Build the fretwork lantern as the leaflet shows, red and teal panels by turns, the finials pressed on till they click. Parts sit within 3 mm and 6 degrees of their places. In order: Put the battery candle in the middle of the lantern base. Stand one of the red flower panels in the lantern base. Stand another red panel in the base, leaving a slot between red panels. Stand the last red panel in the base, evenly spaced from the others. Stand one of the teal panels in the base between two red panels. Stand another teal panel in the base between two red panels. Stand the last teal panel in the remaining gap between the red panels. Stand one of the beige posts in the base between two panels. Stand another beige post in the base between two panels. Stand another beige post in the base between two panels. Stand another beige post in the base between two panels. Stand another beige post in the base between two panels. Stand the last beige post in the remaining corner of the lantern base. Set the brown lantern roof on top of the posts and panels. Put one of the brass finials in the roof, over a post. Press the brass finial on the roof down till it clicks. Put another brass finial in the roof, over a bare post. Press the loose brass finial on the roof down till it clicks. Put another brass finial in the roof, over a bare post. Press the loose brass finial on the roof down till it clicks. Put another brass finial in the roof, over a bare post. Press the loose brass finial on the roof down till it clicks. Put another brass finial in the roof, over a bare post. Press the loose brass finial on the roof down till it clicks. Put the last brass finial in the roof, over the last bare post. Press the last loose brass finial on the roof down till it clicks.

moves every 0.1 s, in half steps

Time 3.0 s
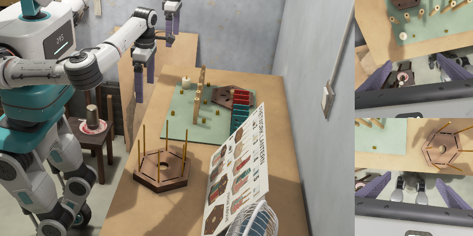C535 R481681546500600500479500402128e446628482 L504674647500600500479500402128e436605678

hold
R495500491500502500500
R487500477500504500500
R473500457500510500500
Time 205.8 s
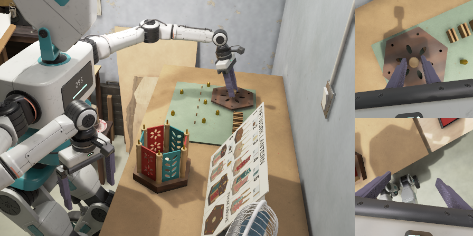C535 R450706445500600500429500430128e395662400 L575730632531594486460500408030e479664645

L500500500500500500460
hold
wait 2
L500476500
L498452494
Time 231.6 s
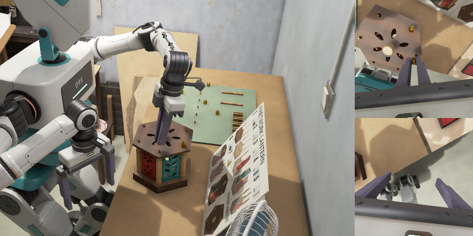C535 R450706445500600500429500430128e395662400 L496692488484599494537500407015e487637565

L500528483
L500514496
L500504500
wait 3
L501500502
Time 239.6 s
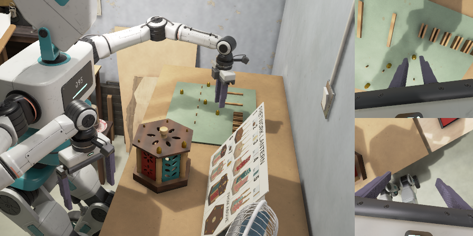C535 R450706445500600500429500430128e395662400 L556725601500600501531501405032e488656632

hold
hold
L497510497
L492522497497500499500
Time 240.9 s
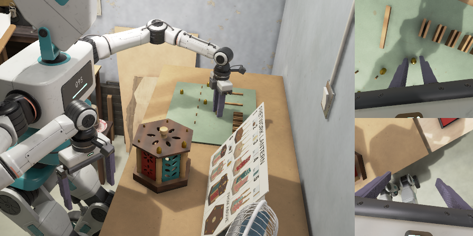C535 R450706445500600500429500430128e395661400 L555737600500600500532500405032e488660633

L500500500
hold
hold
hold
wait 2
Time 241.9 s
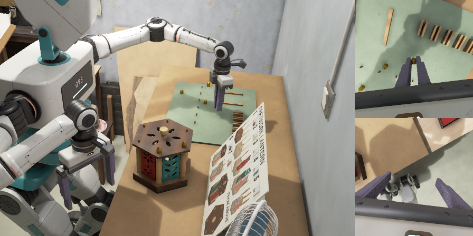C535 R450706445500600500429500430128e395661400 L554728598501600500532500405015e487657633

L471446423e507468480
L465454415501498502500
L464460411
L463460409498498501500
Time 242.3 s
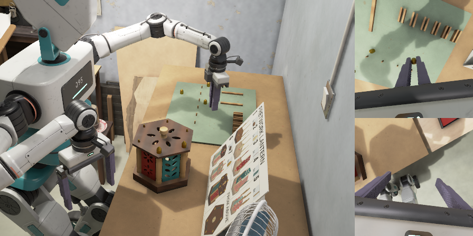C535 R450706445500600500429500430128e395662400 L546718580500600501533501405015e489651628

L463460409498498501500
L463460409e513470456
L464460411501498502500
L466458410500496500500
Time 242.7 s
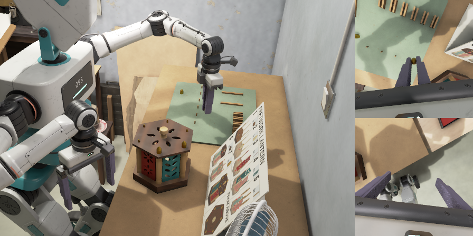C535 R450706445500600500429500430128e395662400 L538709561500600501534501406015e491645619

L465460408
L463460409498498501500
L464460411e506472438
L464460411498498501500e502470433
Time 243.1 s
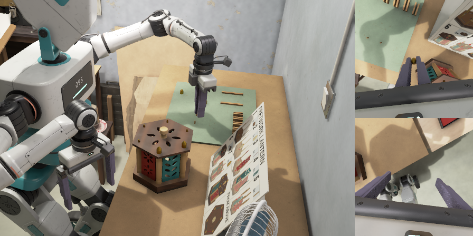C535 R450706445500600500429500430128e395662400 L529700541500600500536500407015e493640606

L463462409500498500500e501476429
L464466411500498500500e498478428
L469478418e496484433
L474494431e496494446
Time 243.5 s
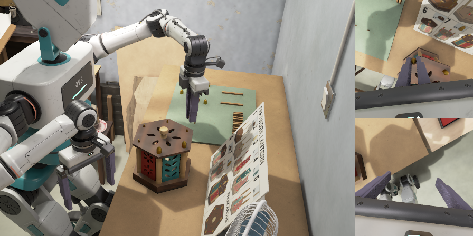C535 R450706445500600500429500430128e395662400 L521693522500600501537501407015e492635590

L482510458498498501500
L494518483
L499514496
L500506500
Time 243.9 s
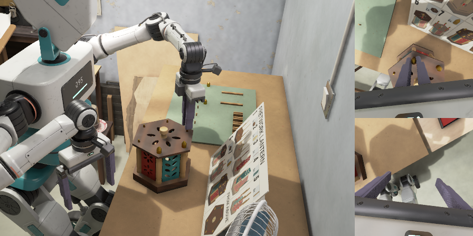C535 R450706445500600500429500430128e395661400 L518695517500600500538500408015e492636586

hold
hold
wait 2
L502502499499500498500
L502506499
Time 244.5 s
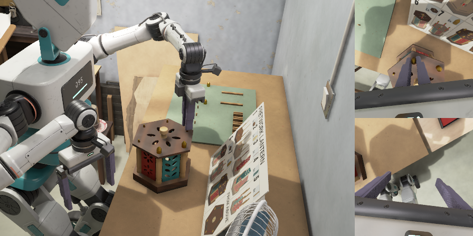C535 R450706445500600500429500430128e395662400 L519696516500600500538500408015e492636587

L500508500
L500510500
L500510500
L500510500
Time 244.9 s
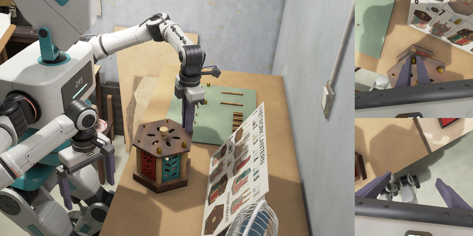C535 R450706445500600500429500430128e395662400 L519698516501600500538500408015e493637587

L500510500
L500510500
L500508500
hold
hold
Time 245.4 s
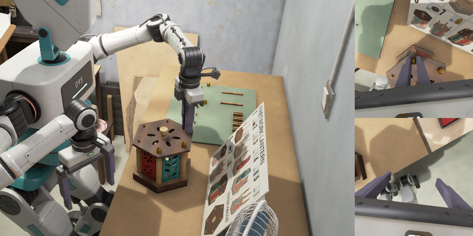C535 R450706445500600500429500430128e395661400 L519699516501600500538499408015e493638587

L500500500
hold
hold
hold
L500500500500500500510
L500500500500500500506
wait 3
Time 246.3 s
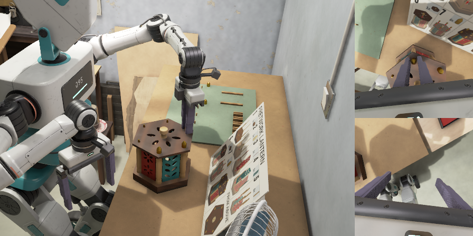C535 R450706445500600500429500430128e395662400 L519699516501600500538500408021e493638587

hold
L500494500
L500480500
L500470500
L500468500
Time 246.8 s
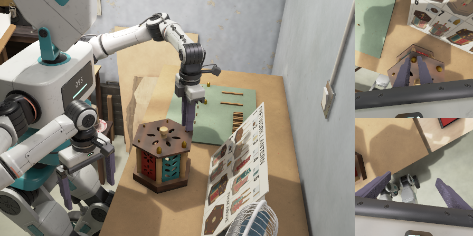C535 R450706445500600500429500430128e395661400 L519695516501600500538499408021e492636587

L500476500
L500488500
hold
L500500500500500500479
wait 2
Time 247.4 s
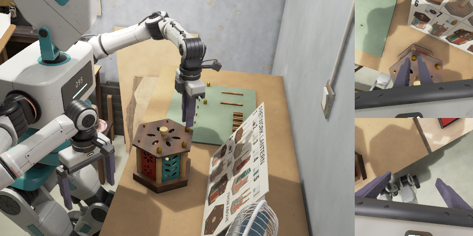C535 R450706445500600500429500430128e395662400 L519692517501600500538499408021e492635586

hold
hold
hold
hold
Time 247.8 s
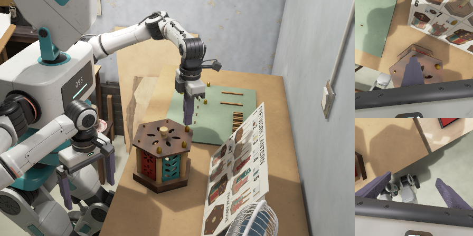C535 R450706445500600500429500430128e395662400 L519692517501600500538499408000e492635586

L500506500
L500514500
L500518500
L500518500
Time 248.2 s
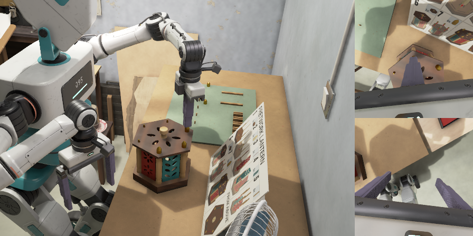C535 R450706445500600500429500430128e395661400 L519694516501600499538499408000e492636587

L501522502
L501528502
L500528500
hold
hold
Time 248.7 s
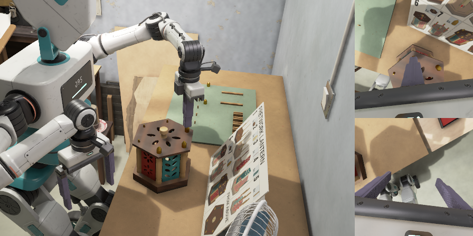C535 R450706445500600500429500430128e395661400 L519694517502600499538498408000e493636587

L500502500
L502480506503502503532
L508468531501504502500e493482520
L512472564500506500500
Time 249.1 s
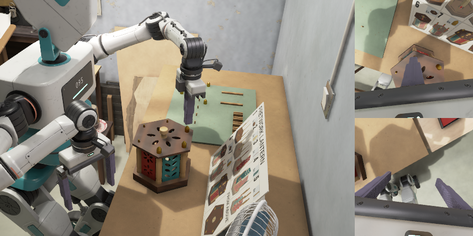C535 R450706445500600500429500430128e395662400 L519691519500600500537500407000e492635588

L518498587500508500500
L521522595500508500500
L521534599501508502500
L519536600501510502500e491520583
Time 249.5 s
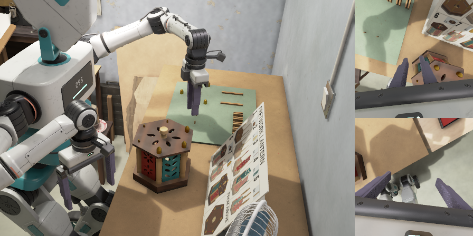C535 R450706445500600500429500430128e395662400 L524694539500600500531500405032e492638607

L519536600501510502500
L521534599503508501500
L521536599503508501500
L521536599502508499500
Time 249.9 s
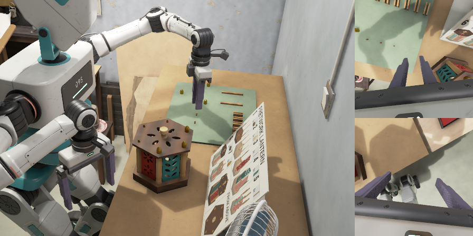C535 R450706445500600500429500430128e395661400 L529702561500600500525500403032e489643623

L519536600500510500500e474524561
L519536600501510502500e470520556
L521534599503508501500
L521534599502508499500
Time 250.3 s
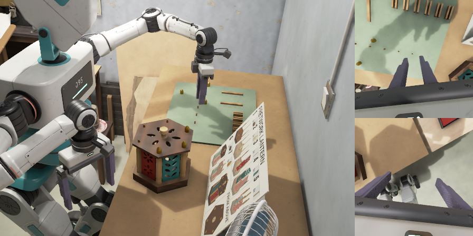C535 R450706445500600500429500430128e395662400 L534710583499600500518501402032e483649637

L521536599502508499500
L519536600500508500500
L521536599501510502500
L520536597502510499500e480514525
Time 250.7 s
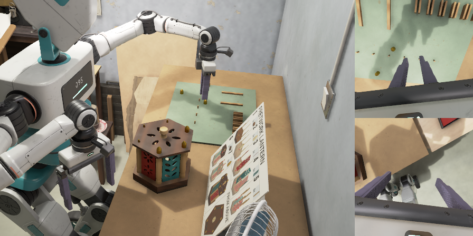C535 R450706445500600500429500430128e395662400 L539717604499600500511500401032e477655645

L518534587502508499500
L515530573502506499500
L510526550
L506518528502502499500
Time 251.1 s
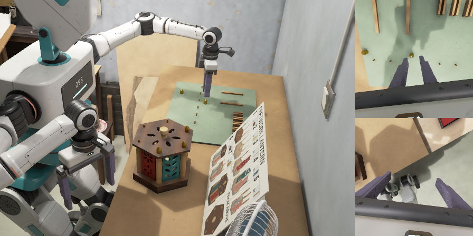C535 R450706445500600500429500430128e395662400 L543724620499600501506501400032e475658649

L502510510
hold
L500500500
hold
L500502500
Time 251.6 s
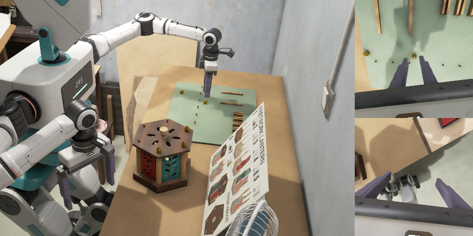C535 R450706445500600500429500430128e395662400 L543726622499600502505502400032e474658649

L499510498497498499500
L499522498497498497500
L499536498
L498546501
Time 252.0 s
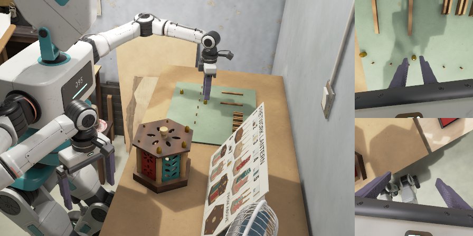C535 R450706445500600500429500430128e395662400 L543730621500600500506500400032e474660650

L500540500
L500528500
hold
L500504500
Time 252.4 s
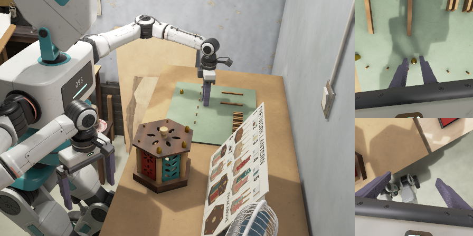C535 R450706445500600500429500430128e395662400 L543737621500600500506500400032e474662650

hold
L500500500500500500468
hold
hold
hold
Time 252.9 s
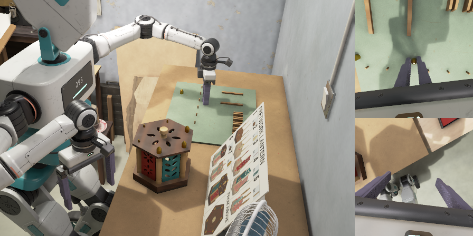C535 R450706445500600500429500430128e395662400 L543737621500600500506500400017e474662650

hold
hold
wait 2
L500476500
L498452494e496484501
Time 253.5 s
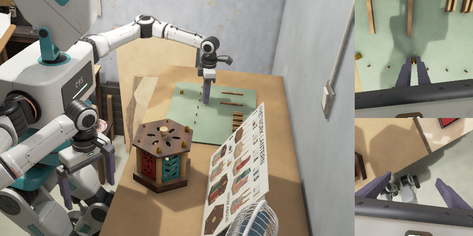C535 R450706445500600500429500430128e395662400 L543733621500600500506500400015e474661650

L486440469500502500500e497474499
L472440442
L461448421501504502500
L455456410499504503500
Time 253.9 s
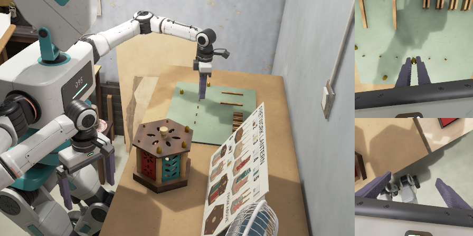C535 R450706445500600500429500430128e395662400 L536721608501600500504500400015e473657650

L454462406498504501500
L455462406498504501500
L454462406499504503500e523474472
L453462405499504503500e523470470
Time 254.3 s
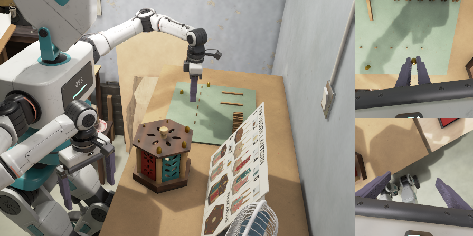C535 R450706445500600500429500430128e395661400 L525713588500600500501500400015e476653646

L454462406500506500500e525470465
L455462406e529470457
L455462406498504501500e529470453
L453462405498504501500e529468446
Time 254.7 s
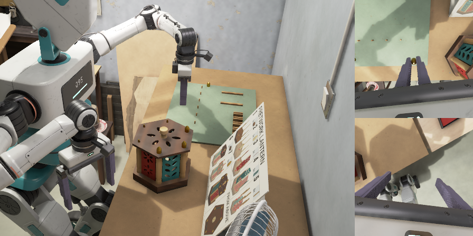C535 R450706445500600500429500430128e395661400 L515704567501600500498500400015e482646636

L454462406498504501500e527466441
L454462406498506501500e524466435
L455462406e522466429
L455464406498504501500e520464424
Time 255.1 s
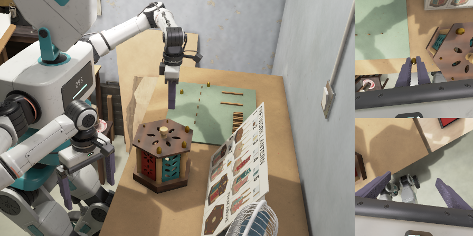C535 R450706445500600500429500430128e395662400 L504696547501600500495500400015e487638622

L453470405498504501500e516466419
L452476403498504501500e513472416
L451486401498506501500e509478411
L451494401498506501500e506482408
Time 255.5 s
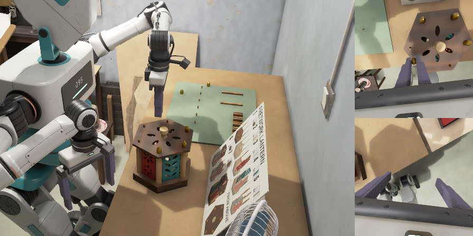C535 R450706445500600500429500430128e395662400 L493692526500600500491500400015e490631603

L451500401498504501500e500486406
L454502402498504501500e494488406
L457504409498504501500
L462508423497504499500
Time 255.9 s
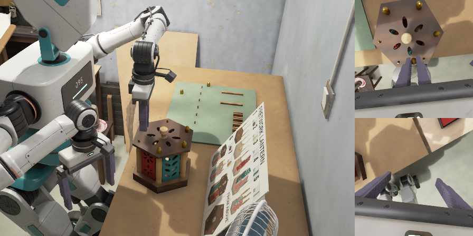C535 R450706445500600500429500430128e395662400 L482692506500600500488500401015e488629582

L474514450
L488516475
L496512491
hold
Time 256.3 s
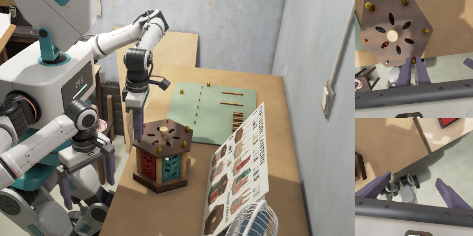C535 R450706445500600500429500430128e395662400 L479695500500600499487499401015e487630575

hold
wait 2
L500504500502500499500
L500506500
L500508500
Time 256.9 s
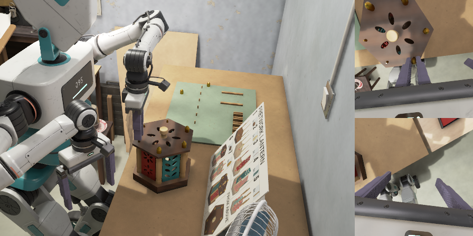C535 R450706445500600500429500430128e395662400 L479696500501600500487500401015e487630575

L500510500
L500510500
L500510500
L500510500
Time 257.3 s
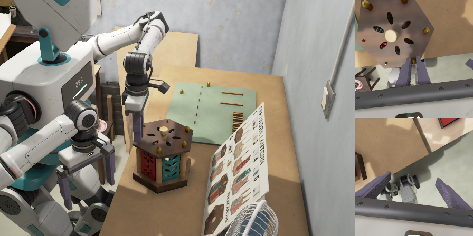C535 R450706445500600500429500430128e395662400 L479698500501600500487500401015e488631575

L500510500
L500508500
L500506500
hold
hold
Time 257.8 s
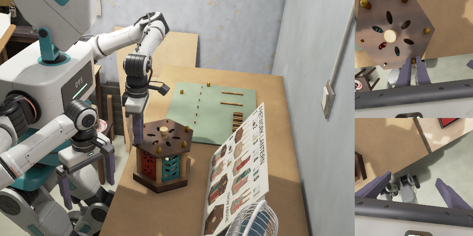C535 R450706445500600500429500430128e395662400 L479699500501600500487500401015e488632575

L500500500
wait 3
L500500500500500500510
L500500500500500500506
hold
hold
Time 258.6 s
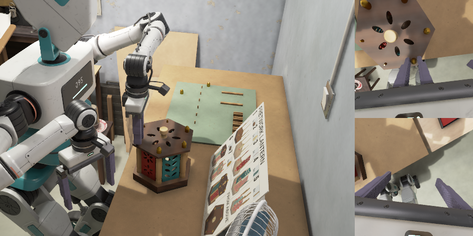C535 R450706445500600500429500430128e395662400 L479699500501600500487500401021e488632575

L500494500
L500480500
L500468500
L500468500
